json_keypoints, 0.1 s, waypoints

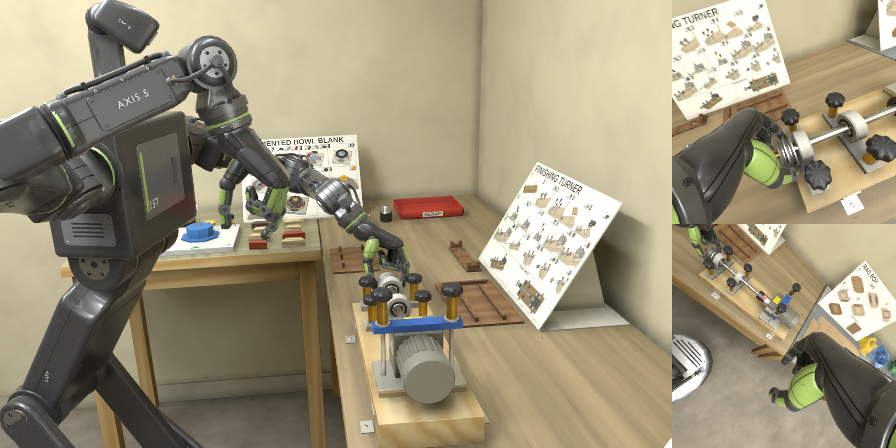R 386 -300 1168, -33 -10 -94, 90 27 -34, 26, tips 15 18 124, 15 75 126, 7 44 74, -10 40 66, -22 39 60. L 531 117 912, 11 -39 -91, -96 -26 0, 28, tips 15 -16 124, 15 -76 126, 6 -43 65, -9 -41 58, -21 -40 53. Base. Camera 677 -1043 1407, -21 93 -29, 98 20 -5
{"right": {"points": [425.4, -288.3, 1280.9, 365.4, -306.7, 1176.0, 407.0, -294.2, 1160.2], "thumb": [15.0, 18.4, 124.2], "index": [14.8, 75.4, 125.8], "middle": [6.6, 43.9, 73.9], "ring": [-9.8, 40.0, 65.8], "little": [-21.5, 38.8, 59.6]}, "left": {"points": [518.2, 163.4, 1022.3, 508.1, 110.4, 912.4, 554.7, 123.2, 912.6], "thumb": [15.1, -16.1, 124.2], "index": [14.7, -75.6, 125.5], "middle": [6.3, -43.2, 65.0], "ring": [-9.4, -40.5, 57.8], "little": [-21.2, -40.4, 53.0]}, "base": [0.0, 0.0, 0.000]}

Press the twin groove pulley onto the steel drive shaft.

{"right": {"points": [425.7, -288.4, 1280.7, 365.3, -307.0, 1176.0, 407.7, -294.3, 1159.9], "thumb": [15.2, 18.5, 124.2], "index": [15.0, 76.2, 125.7], "middle": [6.6, 43.8, 73.5], "ring": [-9.8, 40.0, 65.5], "little": [-20.9, 39.8, 59.0]}, "left": {"points": [517.9, 163.0, 1022.8, 514.6, 110.8, 913.4, 547.9, 119.9, 913.5], "thumb": [16.0, -28.3, 122.5], "index": [16.1, -62.7, 123.6], "middle": [6.3, -44.2, 63.0], "ring": [-9.4, -40.8, 57.1], "little": [-21.2, -41.4, 51.0]}, "base": [0.0, 0.2, 0.000]}
